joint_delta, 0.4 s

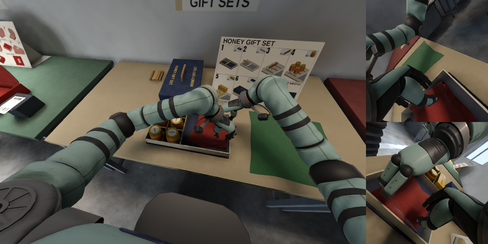R joints 55 32 -28 92 109 -103 -8, 511 -68 72, 0 1 -100, 2 100 1, 25, tips 13 21 104, 18 58 105, 3 58 105. L joints 64 25 -49 103 94 -88 13, 425 -66 72, 0 1 -100, -2 100 1, 25, tips 13 -21 105, 18 -58 106, 4 -58 106. Torso joints 201. Base. Camera 165 18 510, 56 16 -82, 22 -97 -4

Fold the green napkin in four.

R456541515577434545602520t500490500i500510500m500510500 L500500500500500500500520t500510500i500490500m500490500 B500500500
